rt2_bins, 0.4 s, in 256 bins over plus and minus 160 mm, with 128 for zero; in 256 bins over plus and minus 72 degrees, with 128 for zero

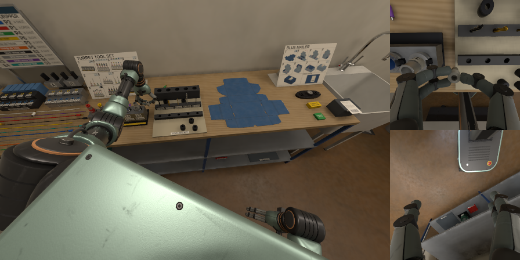R 226 -257 47, 1 0 -100, 1 100 0, 126, tips 0 -75 146, 12 74 147, -12 74 147. L 529 540 145, 0 0 -100, 45 -89 0, 13, tips 0 16 129, 12 -14 131, -12 -14 131. Base. Head 24 57. Camera 116 31 737, 50 23 -84, 41 -91 0

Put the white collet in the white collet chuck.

0 128 128 128 128 128 128 0 128 128 128 128 128 128 128 128 128 109 171 163 128 128 132 255 128 128 128 128 128 128 128 128 128 128 128 128 128 128
